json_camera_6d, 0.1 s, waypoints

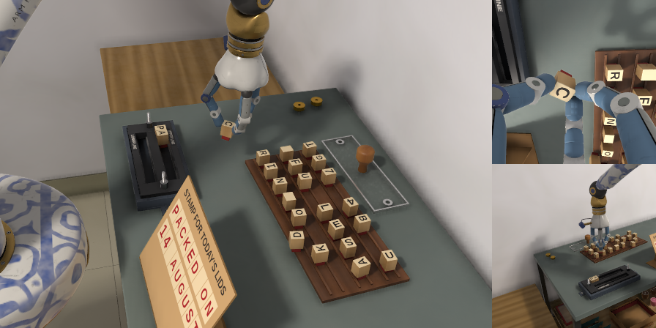R -19 -72 1068, -11 78 62, 96 24 -13, 16, tips 0 -29 146, 8 5 148, -8 5 147. Base. Camera 1499, 3 -80 -61
{"arm": {"position": [-0.019, -0.072, 1.068], "rotation": [0.250, -0.583, 0.773, 0.962, 0.241, -0.129], "gripper": 0.016, "thumb": [0.000, -0.029, 0.146], "index": [0.008, 0.005, 0.148], "middle": [-0.008, 0.005, 0.147]}, "base": [0.000, 0.000, 0.000]}

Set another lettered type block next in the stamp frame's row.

{"arm": {"position": [-0.072, -0.088, 1.087], "rotation": [0.026, -0.607, 0.794, 0.989, 0.131, 0.068], "gripper": 0.001, "thumb": [0.000, -0.024, 0.145], "index": [0.006, 0.000, 0.146], "middle": [-0.006, 0.002, 0.145]}, "base": [0.000, 0.000, 0.000]}
